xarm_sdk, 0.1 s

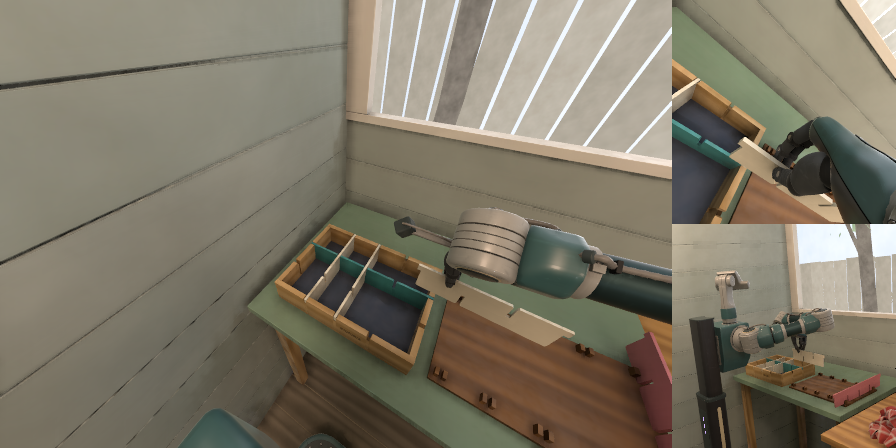R 473 -21 183, 0 -8 -100, 100 -4 0, 1, tips 15 40 125, 24 56 125, 7 56 126, -10 42 56, -22 42 51. Base. Camera 125 40 572, 64 39 -67, 52 -86 0
arm.set_servo_cartesian([473.0, -21.3, 182.9, 179.9, 4.8, 87.8])
arm.set_gripper_position(5)
arm.move_thumb(15.4, 40.3, 124.6)
arm.move_index(23.9, 55.8, 125.1)
arm.move_middle(7.4, 56.0, 125.6)
arm.move_ring(-9.8, 42.2, 56.2)
arm.move_little(-22.0, 41.8, 51.1)
base.move(0.0, 0.0, 0.0)

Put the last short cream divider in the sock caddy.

arm.set_servo_cartesian([479.2, -9.7, 182.4, 179.6, 5.2, 78.3])
arm.set_gripper_position(0)
arm.move_thumb(18.4, 61.3, 116.6)
arm.move_index(21.7, 45.9, 121.3)
arm.move_middle(5.5, 43.9, 119.6)
arm.move_ring(-9.9, 43.2, 55.2)
arm.move_little(-21.4, 40.9, 51.9)
base.move(0.0, 0.1, 0.0)
